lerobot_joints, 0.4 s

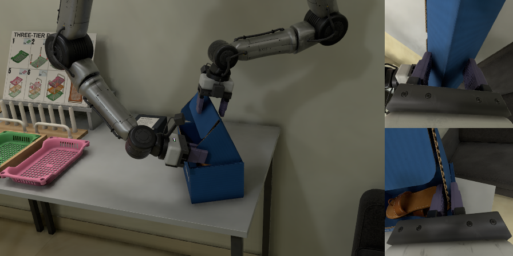R joints -23 23 -39 84 105 -42 -126, 101 -38 154, 4 94 -34, 100 -4 0, 11. L joints -19 28 -82 116 -13 -72 81, -45 22 223, -1 -24 -97, 4 97 -24, 60. Torso joints 695. Base. Camera 1073 -208 712, -89 14 -43, 17 98 -5
{"right_j1.pos": -23.3, "right_j2.pos": 22.9, "right_j3.pos": -39.4, "right_j4.pos": 83.8, "right_j5.pos": 104.9, "right_j6.pos": -42.4, "right_j7.pos": -125.7, "right_grip.pos": 12, "left_j1.pos": -19.0, "left_j2.pos": 28.3, "left_j3.pos": -82.2, "left_j4.pos": 116.0, "left_j5.pos": -13.1, "left_j6.pos": -72.2, "left_j7.pos": 81.3, "left_grip.pos": 64, "t1.pos": 694.8, "forward.pos": 0.0, "left.pos": 0.0, "turn_left.pos": 0.0}

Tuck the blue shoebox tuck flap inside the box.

{"right_j1.pos": -23.3, "right_j2.pos": 23.0, "right_j3.pos": -39.6, "right_j4.pos": 84.2, "right_j5.pos": 104.5, "right_j6.pos": -41.9, "right_j7.pos": -125.3, "right_grip.pos": 30, "left_j1.pos": -19.0, "left_j2.pos": 28.3, "left_j3.pos": -82.2, "left_j4.pos": 115.7, "left_j5.pos": -13.6, "left_j6.pos": -72.6, "left_j7.pos": 81.4, "left_grip.pos": 63, "t1.pos": 694.6, "forward.pos": 0.1, "left.pos": 0.0, "turn_left.pos": 0.0}
